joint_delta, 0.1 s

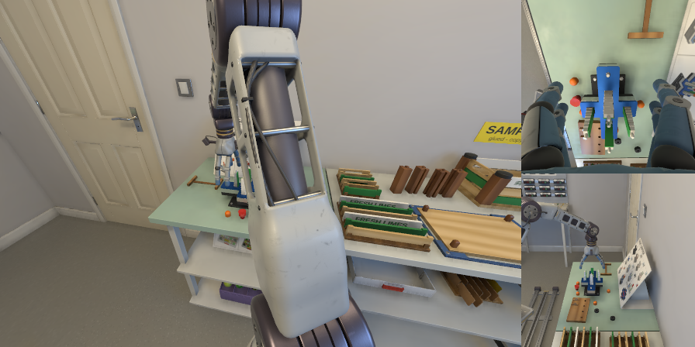R joints 33 26 96 0 57 30, 781 -309 136, 0 -1 -100, 45 -89 0, 126, tips 18 -73 147, 18 73 147, -18 74 147, -18 -74 147. Torso joints 315. Base. Head -52 31. Camera 295 119 511, 52 -68 -51, -79 -61 0

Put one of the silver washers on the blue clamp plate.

Rt500503500i500499500m500499500r500501500 B500500500
